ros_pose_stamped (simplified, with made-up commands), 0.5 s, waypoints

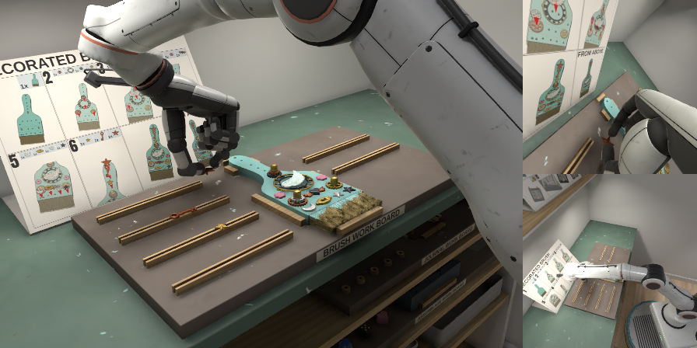R 646 -332 857, -19 4 -98, -20 -98 0, 7, tips 24 47 155, 25 86 157, 9 64 89, -14 61 80, -31 59 72. Base. Camera 183 320 1205, 44 -80 -41, -89 -46 -4
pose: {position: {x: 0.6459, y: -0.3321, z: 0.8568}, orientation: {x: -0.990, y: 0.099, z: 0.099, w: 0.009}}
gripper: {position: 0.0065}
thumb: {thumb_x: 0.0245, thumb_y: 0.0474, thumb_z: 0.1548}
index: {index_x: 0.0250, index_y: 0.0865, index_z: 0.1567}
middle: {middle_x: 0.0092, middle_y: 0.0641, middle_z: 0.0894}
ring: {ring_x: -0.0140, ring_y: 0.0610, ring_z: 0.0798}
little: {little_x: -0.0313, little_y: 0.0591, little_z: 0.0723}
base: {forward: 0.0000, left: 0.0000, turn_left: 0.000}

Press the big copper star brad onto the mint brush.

pose: {position: {x: 0.6379, y: -0.4276, z: 0.8522}, orientation: {x: -0.998, y: 0.059, z: 0.013, w: -0.014}}
gripper: {position: 0.0000}
thumb: {thumb_x: 0.0254, thumb_y: 0.0550, thumb_z: 0.1515}
index: {index_x: 0.0261, index_y: 0.0792, index_z: 0.1533}
middle: {middle_x: 0.0092, middle_y: 0.0640, middle_z: 0.0886}
ring: {ring_x: -0.0144, ring_y: 0.0607, ring_z: 0.0801}
little: {little_x: -0.0308, little_y: 0.0591, little_z: 0.0722}
